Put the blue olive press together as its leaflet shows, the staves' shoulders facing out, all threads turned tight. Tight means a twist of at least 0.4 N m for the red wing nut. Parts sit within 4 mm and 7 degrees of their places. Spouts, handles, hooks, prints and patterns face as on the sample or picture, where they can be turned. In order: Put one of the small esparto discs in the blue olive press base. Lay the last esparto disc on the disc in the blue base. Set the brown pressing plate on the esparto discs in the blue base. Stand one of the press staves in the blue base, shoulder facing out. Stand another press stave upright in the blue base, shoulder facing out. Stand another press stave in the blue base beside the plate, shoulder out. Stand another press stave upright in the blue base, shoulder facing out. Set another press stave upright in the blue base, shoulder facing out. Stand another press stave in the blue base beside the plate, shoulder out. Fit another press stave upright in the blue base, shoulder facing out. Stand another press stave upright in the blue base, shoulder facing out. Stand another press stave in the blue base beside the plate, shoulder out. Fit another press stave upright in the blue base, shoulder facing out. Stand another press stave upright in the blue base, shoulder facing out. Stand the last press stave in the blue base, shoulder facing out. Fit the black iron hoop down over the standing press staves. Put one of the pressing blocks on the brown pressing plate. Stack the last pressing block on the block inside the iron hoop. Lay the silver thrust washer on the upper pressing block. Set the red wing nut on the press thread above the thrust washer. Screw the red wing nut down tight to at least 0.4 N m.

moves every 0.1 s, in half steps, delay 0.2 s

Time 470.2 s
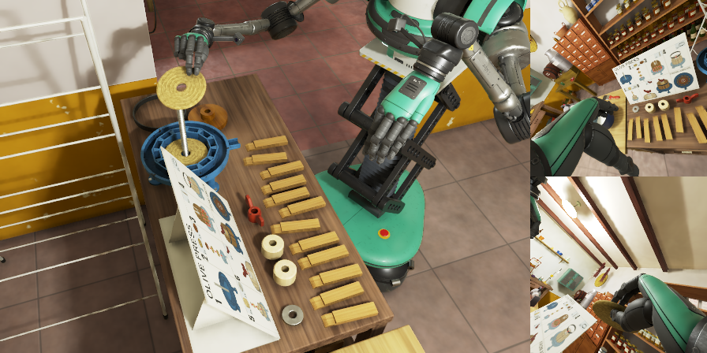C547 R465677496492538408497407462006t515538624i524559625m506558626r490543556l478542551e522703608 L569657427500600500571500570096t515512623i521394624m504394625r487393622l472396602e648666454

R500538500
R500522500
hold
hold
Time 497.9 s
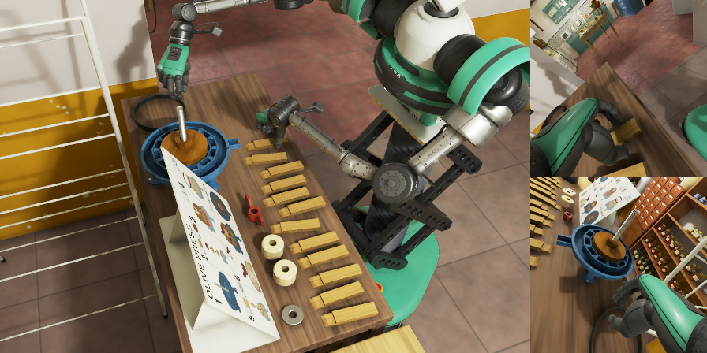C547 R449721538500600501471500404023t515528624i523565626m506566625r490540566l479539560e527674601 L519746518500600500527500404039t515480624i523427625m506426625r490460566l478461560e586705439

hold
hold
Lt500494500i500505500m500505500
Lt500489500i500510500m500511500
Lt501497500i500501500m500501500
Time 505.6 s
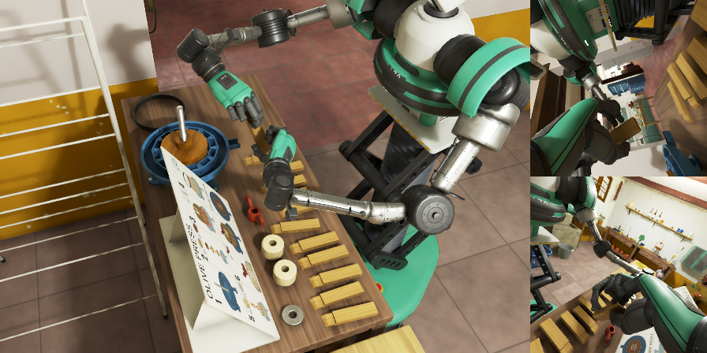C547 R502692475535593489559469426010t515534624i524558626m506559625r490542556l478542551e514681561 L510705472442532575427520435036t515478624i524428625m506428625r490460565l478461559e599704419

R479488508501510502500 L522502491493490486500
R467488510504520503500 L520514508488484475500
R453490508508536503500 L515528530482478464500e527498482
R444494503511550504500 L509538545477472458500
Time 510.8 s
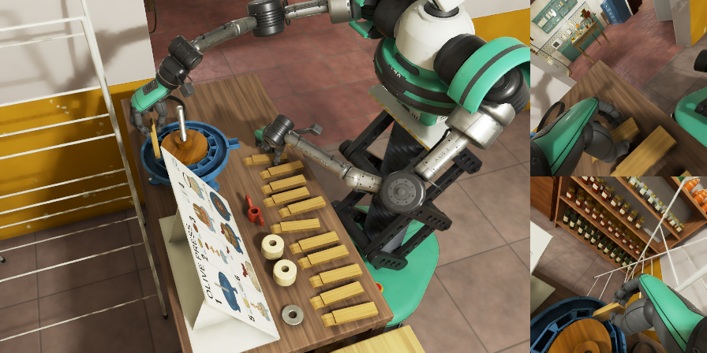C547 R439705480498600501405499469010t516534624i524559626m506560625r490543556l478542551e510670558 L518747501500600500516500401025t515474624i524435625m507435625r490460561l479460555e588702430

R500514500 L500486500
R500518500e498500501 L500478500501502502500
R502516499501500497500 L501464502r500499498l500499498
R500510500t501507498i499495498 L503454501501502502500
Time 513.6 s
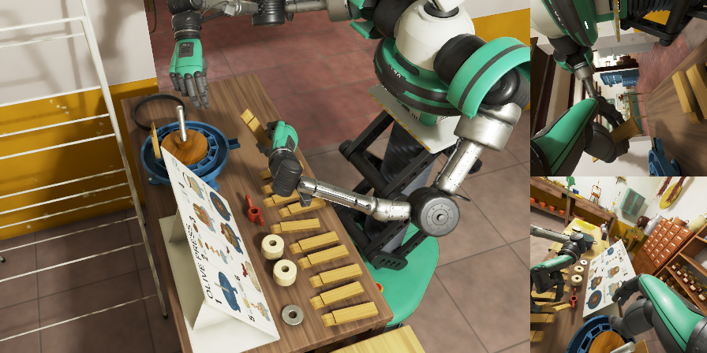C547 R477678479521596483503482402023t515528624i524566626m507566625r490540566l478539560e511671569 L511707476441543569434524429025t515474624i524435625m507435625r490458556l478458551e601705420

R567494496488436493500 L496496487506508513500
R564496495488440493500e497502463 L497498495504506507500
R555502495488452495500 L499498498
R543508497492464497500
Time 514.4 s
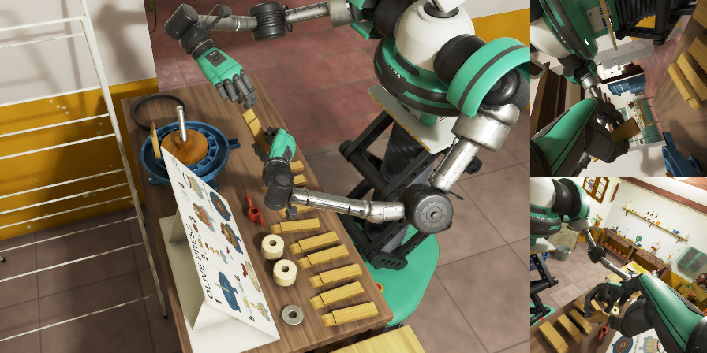C547 R497679477536593488558468425023t515528624i524566626m507566625r490540566l478539560e511675558 L510706473442532575427520435025t515474624i524435625m507435625r490458556l478458551e599705421

R500500500500500500500
hold
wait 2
R501504502
R501510502499500498500
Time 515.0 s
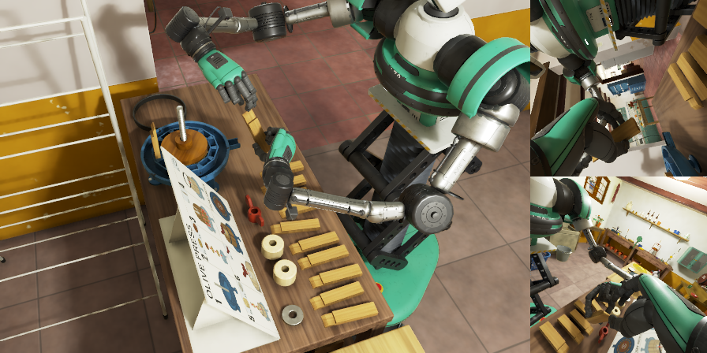C547 R498680477536593488558468425023t515528624i524566626m507566625r490540566l478539560e511675558 L510706473442532575427520435025t515474624i524435625m507435625r490458556l478458551e599705421

R503520501498500496500
R506528499498498496500
R510536497
R513538496497500499500
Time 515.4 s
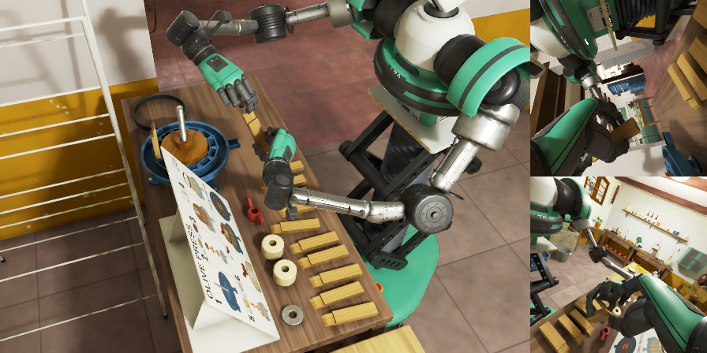C547 R498683477538592487558466426023t515528624i524566626m507566625r490540566l478539560e512677559 L510706473442532575427520435025t515474624i524435625m507435625r490458556l478458551e599705421

R515538495
R513532496t500503500i499495500m500497500
R510522497t500505500i499493500m500494500
R506512499t500505500i500493499
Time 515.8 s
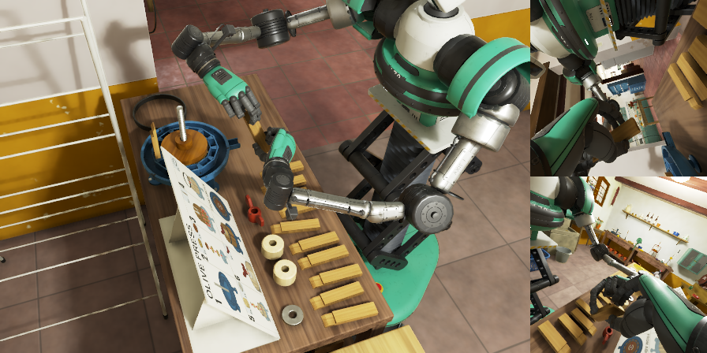C547 R501691476538591486557465426022t515529624i524565626m507566625r490540566l478539560e514682561 L510706473442532575427520435025t515474624i524435625m507435625r490458556l478458551e599705421

R504504498t500505500i500495499m500494500
R502502499t500501500m500499500
Rt501504499i499496499m499498499r500500499l501500499
Rt501508497i499495498m499497498r500500497l501500497
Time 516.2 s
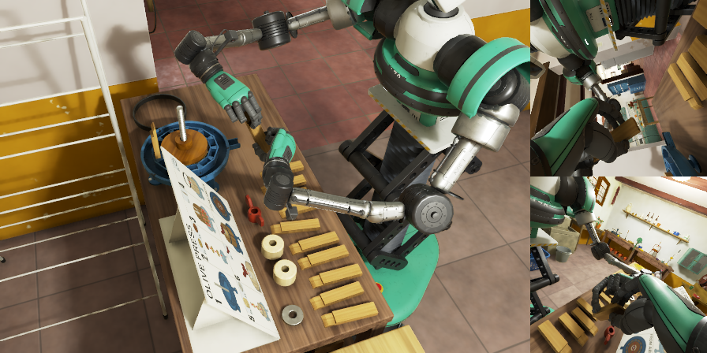C547 R502693476538591486557465426012t515532625i524559626m507560626r490540566l478539560e514683561 L510706473442532575427520435025t515474624i524435625m507435625r490458556l478458551e599705421

hold
Rt501509498i499494499m500496499r500500497l501500497 Lt501494499i500502500m500503499
Rr500500497l501501497 Lt500498500i500501500m500501500
Lt500501500i500499500m500499500
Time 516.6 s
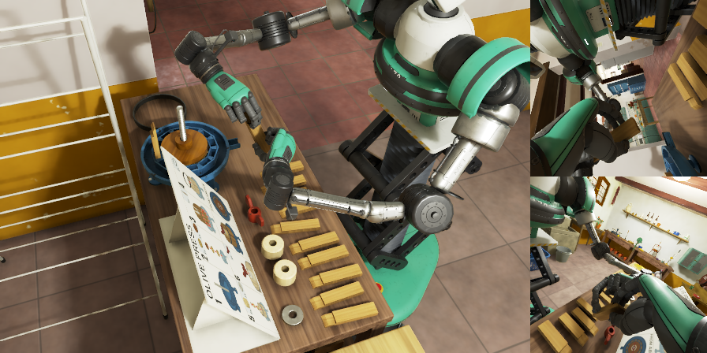C547 R502693476538591486557465426010t515533624i524558625m506559625r490540563l479539557e514683561 L510706473442532575427520435025t515474624i524435625m507435625r490458556l478458551e599705421

Rr500500497l500500498 Lt500501500i500499500m500499500
Rt501509497r500500497l500500498 Lt500502500i500498500m500498500
Lt500502500i500497500m500497500
Lt500504500i500496500m500496500
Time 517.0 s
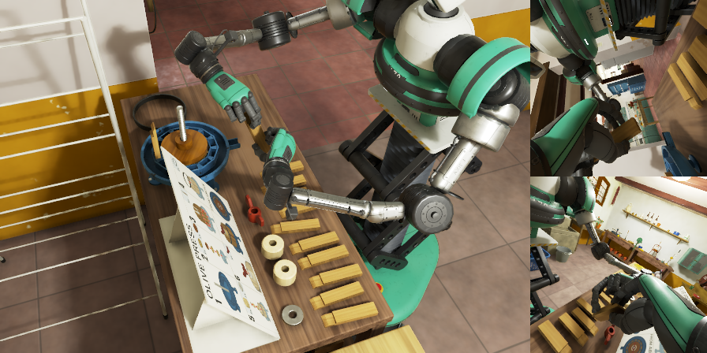C547 R502693476538591486557465426010t515533625i524558626m506559625r490540560l479540554e514683561 L510706473442532575427520435028t515476625i524433625m507433625r490458556l478458551e599705421

Rr500501498l500501498
Lt500502500i500498500m500497500r500501502l500501501
Lt499500500i500498500r500503503l501503503
Rm500497498r499501499l500501499 Lt500499500r500501506l500501504
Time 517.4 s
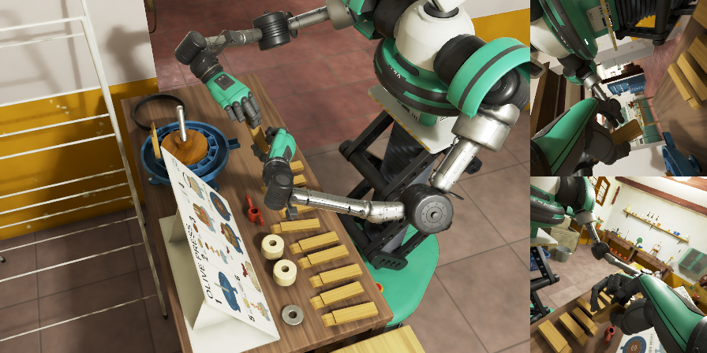C547 R502693476538591486557465426010t515533624i524558626m506559625r490541557l479541552e514683561 L510706473442532575427520435036t515480625i524429625m507429625r490458556l478458551e599705421

Lr500501504l501502504
L502500499r500500503l501501505
Rr500502499 L506498495r500500502
L510494488r500500502l500499503
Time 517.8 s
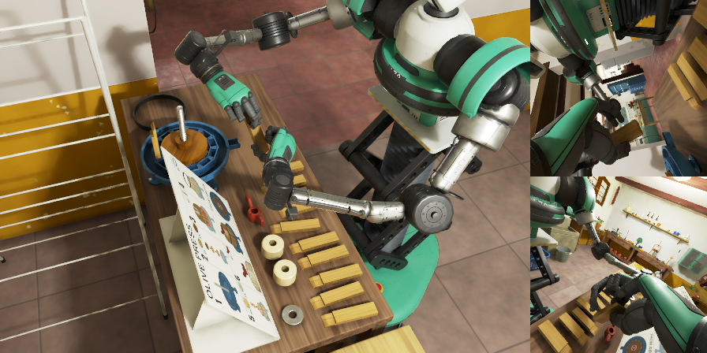C547 R502693476538591486557465426010t515533624i524558626m506559625r490541556l478542551e514683561 L510706473442532575427520435036t515479624i524428625m507428625r490460562l479461556e599705421

R497494504 L518492482499498498500r500500502l500500502e519496479
R493488508 L525494479496494493500r500500502e530498474
R485476514502508499500 L530504488493486481500r500500502
R478468518504518500500 L529516504488478472500
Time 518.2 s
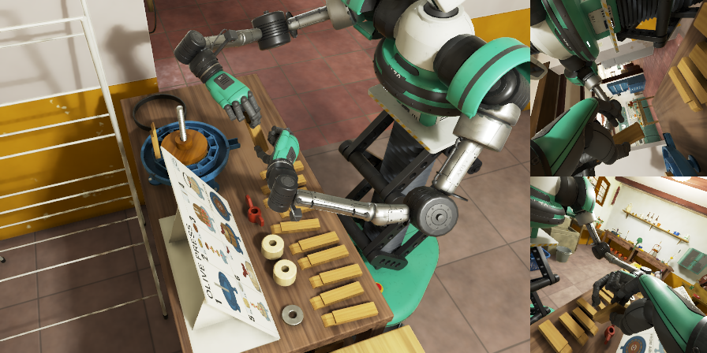C547 R501692476538591486557465426010t515533624i524558626m506559625r490543556l478542551e514682561 L513705470442535573429521433036t515479624i524428625m507428625r490460564l479461559e603705417

R470468526507532501500 L527530522484472463500
R467478532511544499500 L524538535482466455500
R459490538513556500500e510488575 L522542540481464453500
R455500540513562500500e516486581 L520542539481464453500
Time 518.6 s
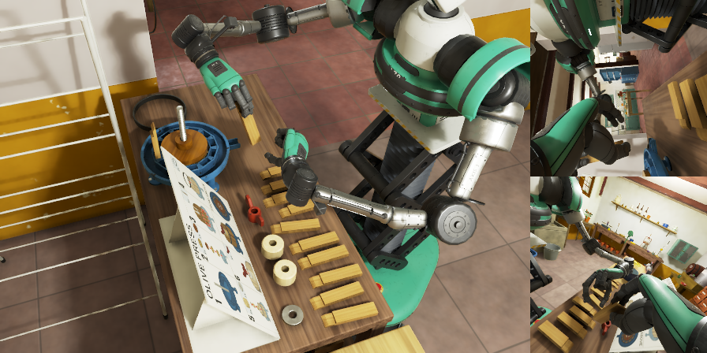C547 R495686481535592483540469414010t515533624i524558626m506559625r490543556l478542551e514680569 L518711472441557557450529419036t515479624i524428625m507428625r490460566l479461559e612706414

R453506541513564500500 L520544539483464453500
R453506541513564500500 L517544539482464451500
R452504539513564500500 L517542539480462452500
R452504539513564500500 L517542539480462452500
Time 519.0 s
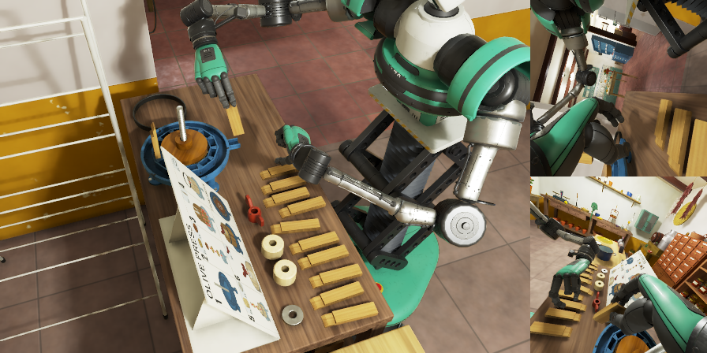C547 R485687490526594479498479402010t515533624i524558626m506559625r490543556l478542551e518677585 L523722480453582533483529406036t515479624i524428625m507428625r490460566l479461559e614705412

R452506539514562502500 L517544539481464453500
R452506539516562501500 L514544538481464453500
R451506536515564499500 L513542536482466455500
R448506530513564500500 L511538530485468461500
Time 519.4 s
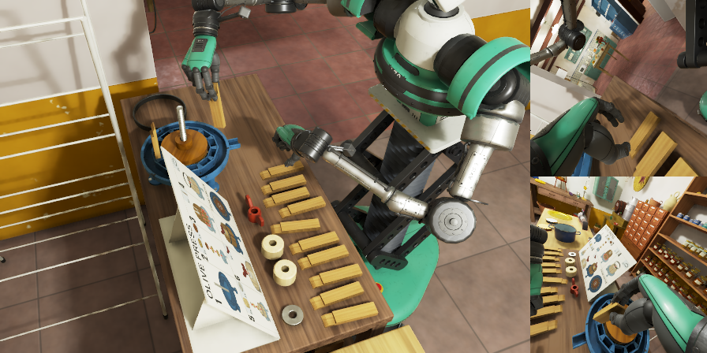C547 R474688498516597479455488412010t515533624i524558626m506559625r490543556l478542551e522673595 L527732487478597511516515402036t515479624i524428625m507428625r490460566l479461559e608704414

R445506516514564502500 L509528522488478472500
R442504500516564501500 L506516513494486483500
R438504488515564499500 L504508504
R435506481515564499500 L503502501499498498500
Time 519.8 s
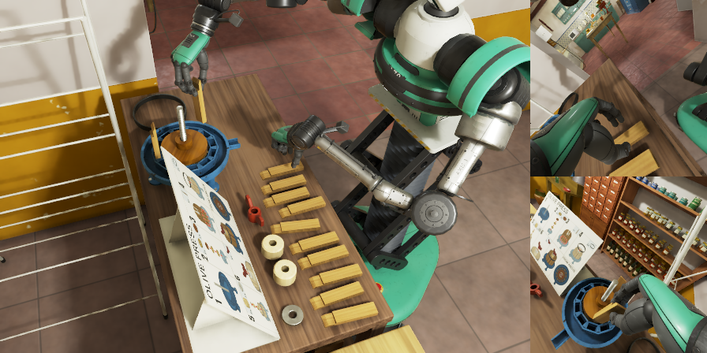C547 R463690502507598484420496440010t515533624i524558626m506559625r490543556l478542551e520671594 L529738491498600500534501406036t515479624i524428625m507428625r490460566l479461559e602705419

R436506478516564501500
R436508478516564501500 L498498501500500500500
R440512478514562502500e470486408
R446520477514558502500 L500498500
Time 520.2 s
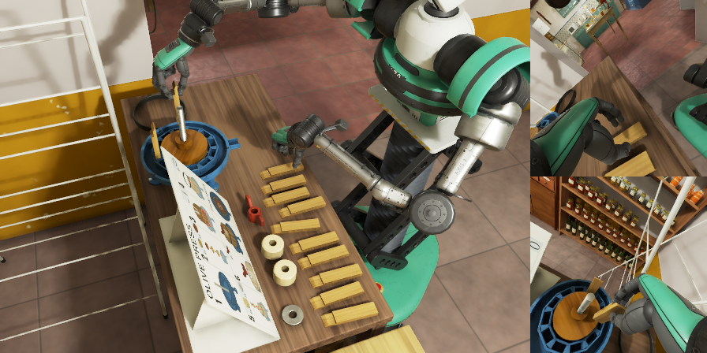C547 R449691499502600492402500482010t515533624i524558626m506559625r490543556l478542551e513671577 L530738492499600500535500406036t515479624i524428625m507428625r490460566l479461559e602705419

R460528477512544501500
R474534475509530500500
R487532473504516500500
R495524471
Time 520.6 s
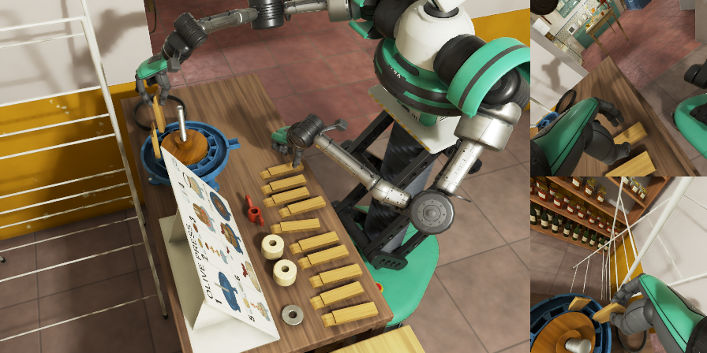C547 R440697495500600500401500514010t515533624i524558626m506559625r490543556l478542551e510669561 L530738491499600500535500406036t515479624i524428625m507428625r490460566l479461559e602705419

R498516479500502500500
R500510487
hold
hold
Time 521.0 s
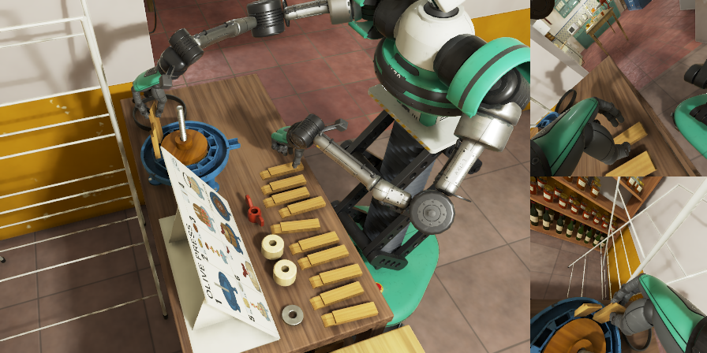C547 R439700490500600500402500518010t515533624i524558626m506559625r490543556l478542551e510670556 L530738492499600500535500406036t515479624i524428625m507428625r490460566l479461559e602705419

R500498500t502508498i499494497m500497499
hold
hold
hold
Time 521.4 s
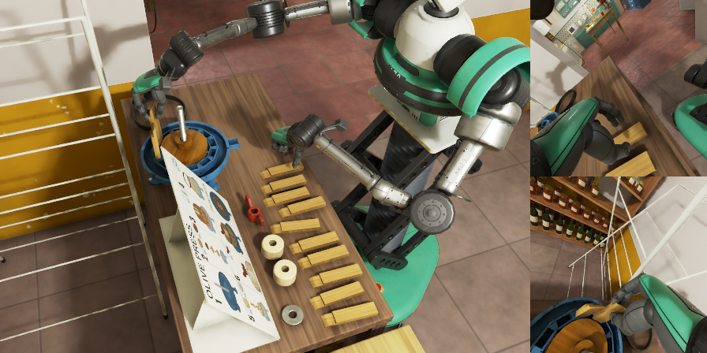C547 R439701490500600500402500518010t515533624i524558625m507559625r490543556l478542551e510670556 L530738492499600500535500406036t515479624i524428625m507428625r490460566l479461559e602705419

L500504500
R500500500499500503500 L500510500
R500502500497502504500 L501516502
R499504503496502504500 L503522501502500499500
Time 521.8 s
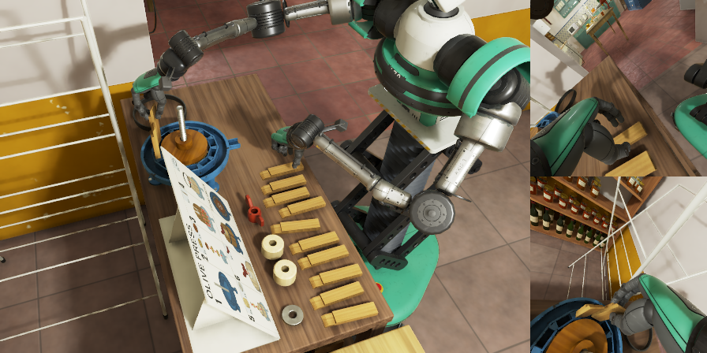C547 R439701490500600500402500518010t515533624i524558625m507559625r490543556l478542551e510670556 L530739492500600500535500406036t515479624i524428625m507428625r490460566l479461559e602705419

R498506501 L502526499
R500508500496500502500 L502528499
R502510499 L500522500
R501512502 L500516500
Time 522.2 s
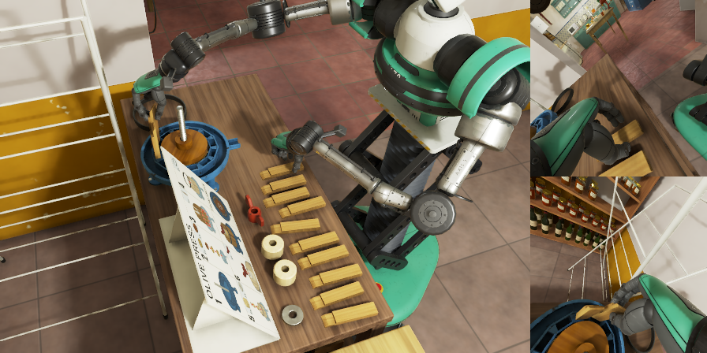C547 R438702490497600498402498518010t515533624i524558625m507559625r490543556l478542551e510671557 L530744492500600501535501406036t515479624i524428625m507428625r490460566l479461559e603707420

R500510500 L500510500
R500512500 L501506502t500497500i500503500m500503500
R500514500 Lt500495500i500505500m500505500
Li500505500m500505500
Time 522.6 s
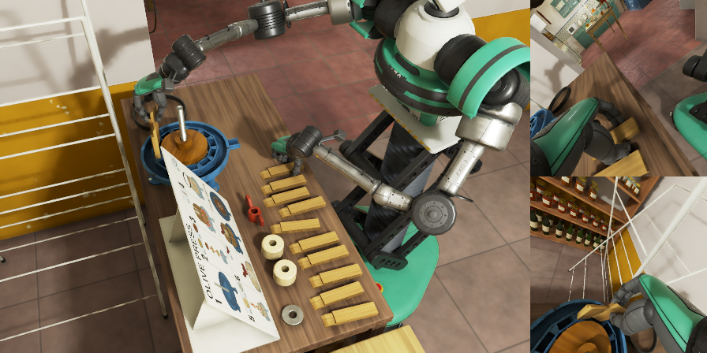C547 R438703490497600497402498518010t515533624i524557625m507559625r490543556l478542551e511672557 L530747492500600501535501406035t515479625i524428625m507429625r490460566l479461559e604707420

Lt500494500i500505500m500505500
Lt500494500i500505500m500505500
Lt500494500
Lt500495499i499501500m499502499
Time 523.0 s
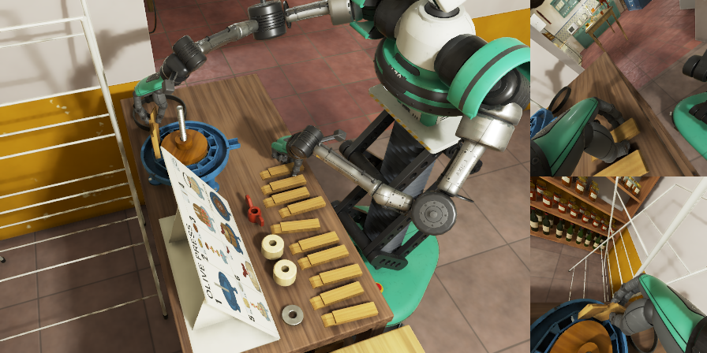C547 R438704490497600497402498518010t515533624i524557625m507559625r490543556l478542551e511672558 L530747492500600501535501406026t515475625i524434626m507434626r490460566l479461559e604707420

Lt501490497i499503499m499503498r500499498l500499498
Lt501489497r500500497l501500497
Lt501488497i499506498m500506498l501500497
Lr500500497l501499497
Lt500489498r500500497l500500497
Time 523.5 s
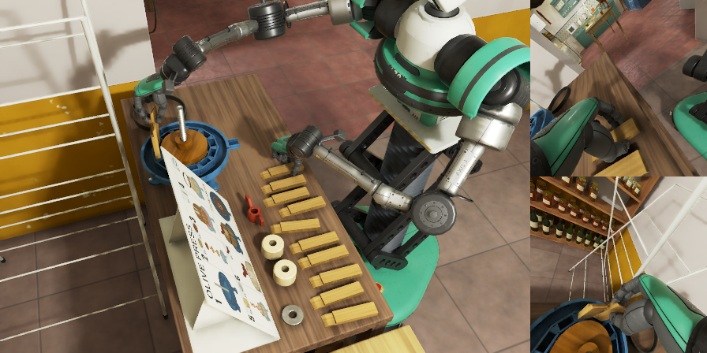C547 R438704490497600497402498518010t516533624i524557625m507559625r490543556l478542551e511672558 L530747492500600501535501406024t515474624i524435626m506435625r491460563l479461557e604707420

R499506503 Ll500500498
R499504503 Lr499500497l500500498
R498498501
R498494501
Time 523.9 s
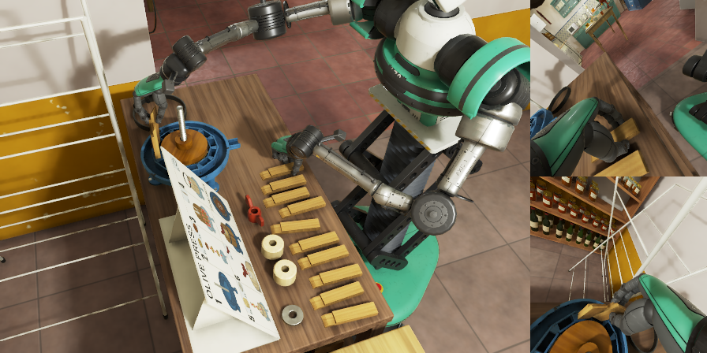C547 R438704490497600497402498518010t516533624i524557625m507559625r490543556l478542551e511672558 L530747492500600501535501406024t515474625i523435625m506435625r491460560l479461554e604707420

R500492500t500509497i499496499 Li500505499r500499498l500499498
R500490500
hold
hold
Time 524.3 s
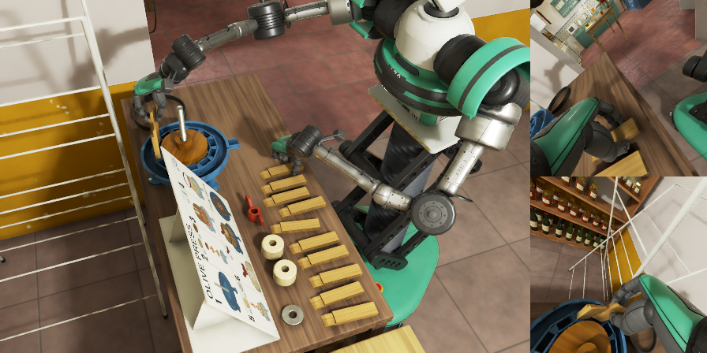C547 R438703490497600497402498518010t515533624i524558625m507559625r490543556l478542551e511672557 L530747492500600501535501406024t515474625i524435625m506435625r490459558l479460552e604707420

Lr500499499l500499499
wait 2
R500498500500502500500 Lr499498499
R500498500501502502500
R501498502501504502500
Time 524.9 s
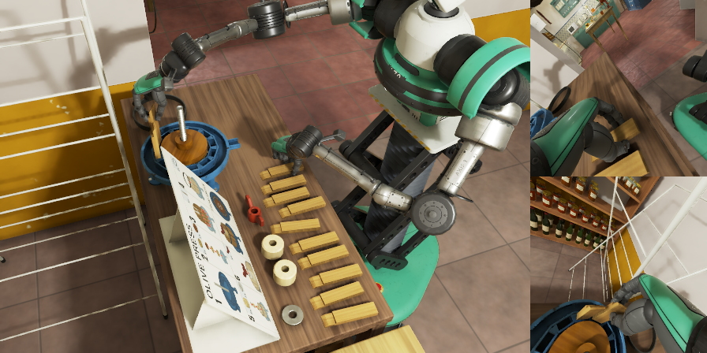C547 R438702490497600497402498519010t515533624i524558625m507559625r490543556l478542551e510672557 L530747492500600501535501406024t515474625i524435625m506435625r490458556l478458551e604707420

R503500501501504502500
R502504499501502502500
R502506499
R500508500
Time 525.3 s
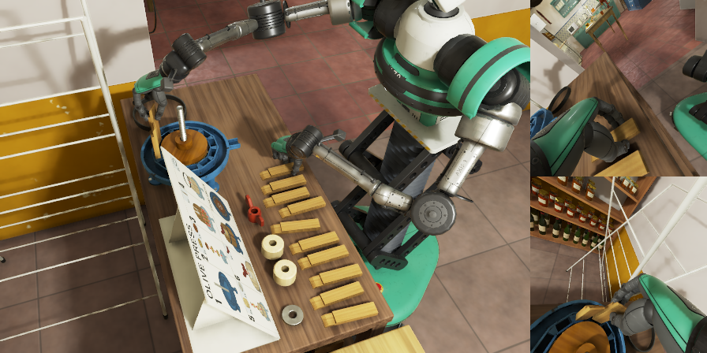C547 R438702490496600498402497521010t515533624i524558625m507559625r490543556l478542551e511672557 L530747492500600501535501406024t515474625i524435625m506435625r489457555l478458551e604707420

R500510500
R500510500
R500508500
R500506500
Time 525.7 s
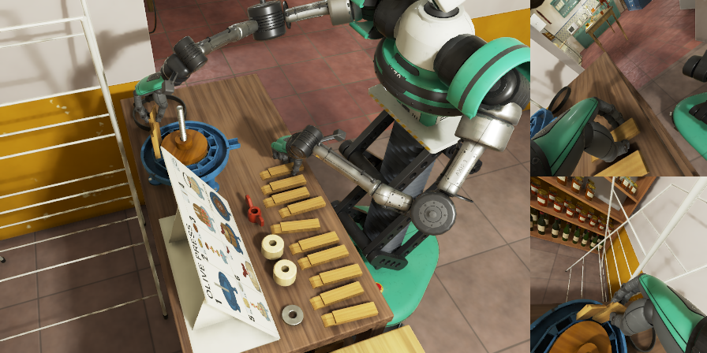C547 R439704490496600498402496521010t515533624i524558625m507559625r490543556l478542551e511673557 L530747492500600501535501406024t515474625i524435625m506435625r489457555l478458551e604707420

hold
R500502500
hold
hold
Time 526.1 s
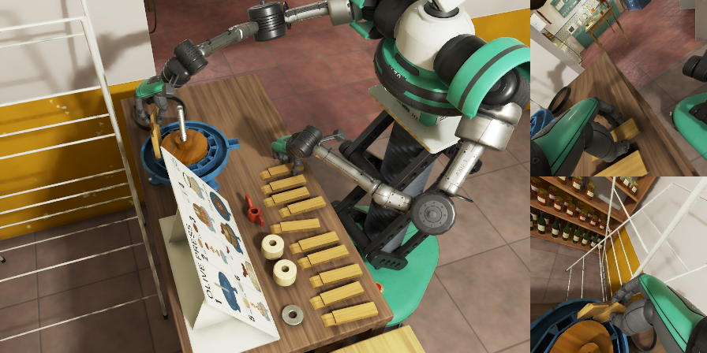C547 R439705490496600498402496521010t515533624i524558625m507559625r490543556l478542551e511673557 L530747492500600501535501406024t515474625i524435625m506435625r489457555l478458551e604707420

hold
R500502500 L500500500
R500508500 L500496500
R498516501 L500492500
R498520501499500498500 L500486500
R500516500t502508498m499496498 L500480500
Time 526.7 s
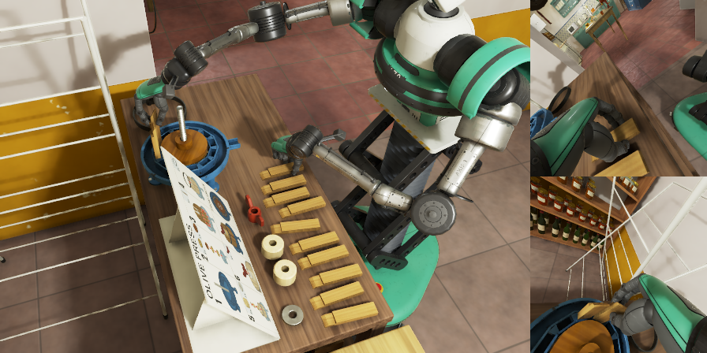C547 R438707490496600498402496521010t515534624i524558625m507559625r490543556l478542551e511674557 L530746492500600501535501406024t515474625i524435625m506435625r489457555l478458551e604707420

R500510500t501506499i499496499m499497499 L499474498501502502500
R501504502t500502500i500499500m500499500 L498468496503504505500
R501502502t499500500i500501500m501501500 L497466495504508509500
Rt500499500i500502500m501502500 L496466491506510513500
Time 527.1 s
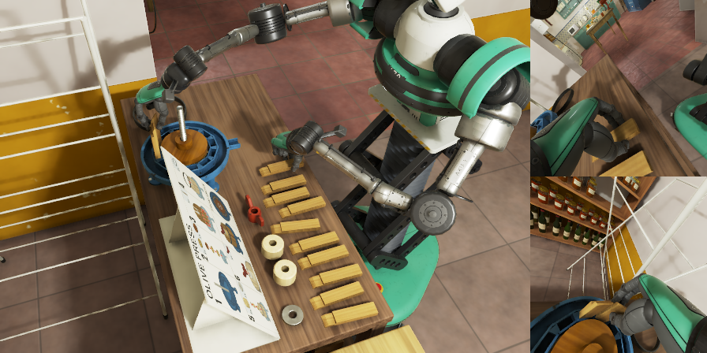C547 R438710490496600498402497521011t515533624i524558626m506559625r490543556l478542551e511675557 L530741491498600502533502406024t515474625i524435625m506435625r489457555l478458551e603706419

R500500500t500498500i500502500m500502500 L492468488506512517500
R500492500t500498500i500503500m500503500 L491470487508516521500
R500478500t500496500i500506500m500505500r500499501l500499501 L488472486510518524500
R500458500t500497500r500499502e493476499 L488476484511520526500
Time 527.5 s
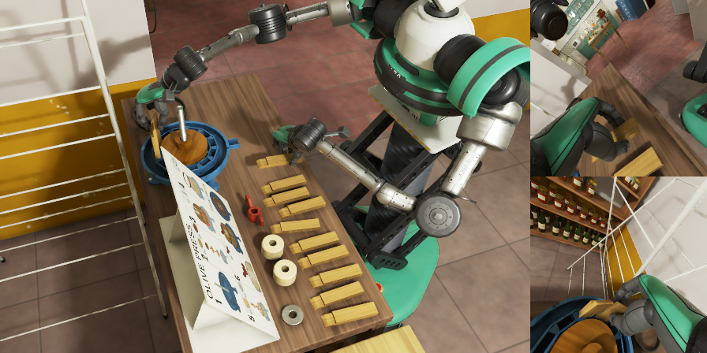C547 R438709490497600498402497521015t515531624i524561626m507562625r490543556l478542551e511675557 L528734490487599507524510403024t515474625i524435625m506435625r489457555l478458551e605705416

R502438499500498500500r500498506l500499504 L489476483512520528500
R502422499499492498500r500499504l501499504 L489478483511520526500
R504414500497484499500l501499506 L488476484511520526500
R513420498496472500500r500498503 L487476482511520526500
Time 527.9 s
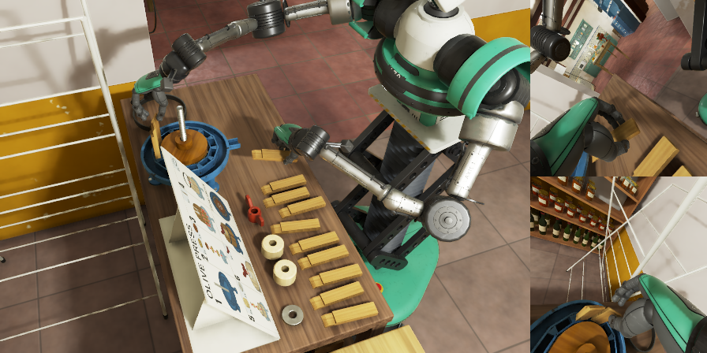C547 R438698490497600497402497519023t515528624i524566626m507566625r490541560l478540554e510670557 L525729487470594518507521402024t515474625i524435625m506435625r489457555l478458551e609705414

R525434497493460499500m499500500r500498504l500500503 L488476484511520526500
R538458495491448500500l500500502 L488478484511520526500
R547478492487440502500r500500502 L488478484510520529500
R554490491487436500500r500501501e511514564 L488478484510520529500
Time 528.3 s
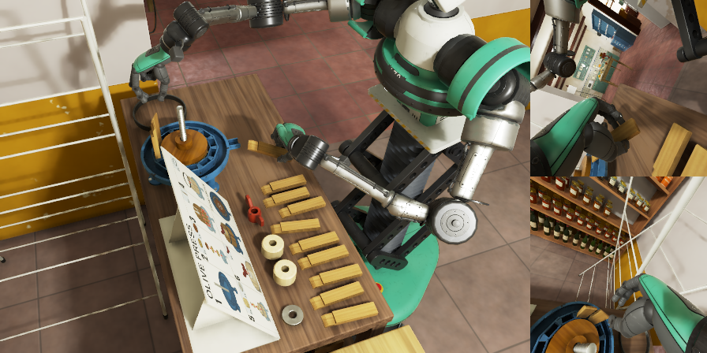C547 R443684489498600492400498492023t515528624i524566626m506566625r490539564l478539559e510667564 L521724483457585530489528405024t515474625i524435625m506435625r489457555l478458551e611705413

R555492490487436500500r500501501e512510556 L487478482511520526500
R555492490488436499500r500501501 L487478482511520526500
R555492489488436499500 L485478483511520526500
R555494489486434498500 L485478483511520526500
